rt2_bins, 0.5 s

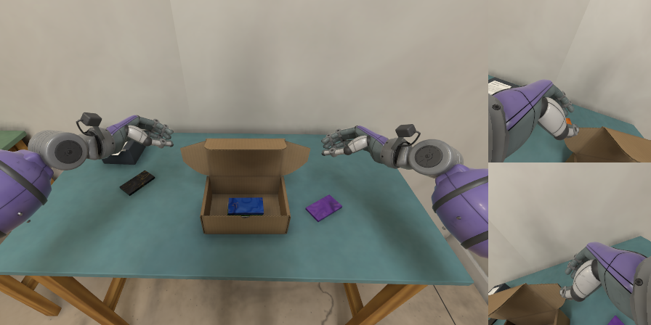R 564 -216 206, 23 84 -50, 97 -26 0, 26, tips 15 26 125, 21 68 125, 4 67 125, -13 68 122. L 567 193 233, 25 -82 -52, -96 -27 -4, 26, tips 15 -26 124, 21 -67 125, 4 -67 125, -13 -68 121. Base. Head 0 42. Camera 89 0 580, 74 0 -67, 0 -100 0

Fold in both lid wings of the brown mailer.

0 128 128 128 128 128 128 185 128 128 128 128 128 128 128 128 128 128 128 128 127 139 109 123 134 125 186 128 128 128 128 128 128 128 128 128 128 128 128 128 128 128 128 128
